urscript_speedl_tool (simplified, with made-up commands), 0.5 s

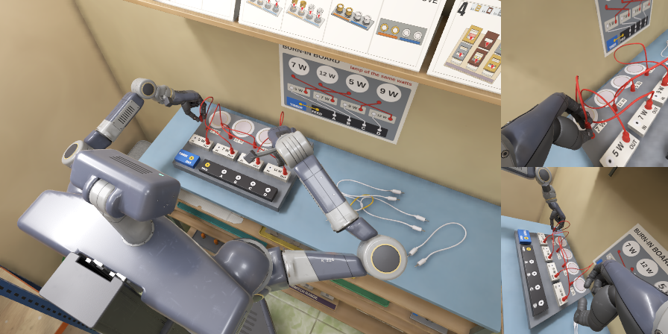R -10 925 646, -2 100 9, -19 -10 98, 10, tips 17 27 106, 18 61 107, 7 44 73, -10 40 65, -21 39 59. L -290 1078 940, 26 95 -19, -77 8 -63, 5, tips 14 -35 124, 24 -56 126, 6 -55 125, -10 -43 56, -22 -42 51. Base. Camera 1202, -8 83 55, 100 9 0

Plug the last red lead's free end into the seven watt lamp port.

right: speedl(in_tool([-0.313, -0.075, 0.238, 0.11, -0.04, 0.78]), a=5)
right: rq_move(238)
right: set_thumb([0.000, 0.007, 0.001])
right: set_index([0.000, 0.004, 0.002])
right: set_middle([-0.002, 0.000, 0.001])
right: set_ring([0.000, 0.001, 0.002])
right: set_little([0.000, 0.000, 0.002])
left: speedl(in_tool([-0.037, -0.018, 0.083, 0.00, 0.00, 0.01]), a=5)
left: rq_move(255)
left: set_thumb([0.000, 0.000, 0.000])
left: set_index([0.000, 0.000, 0.000])
left: set_middle([0.000, 0.000, 0.000])
left: set_ring([0.000, 0.000, 0.000])
left: set_little([0.000, 0.000, 0.000])
set_base([0.000, 0.000, 0.000])
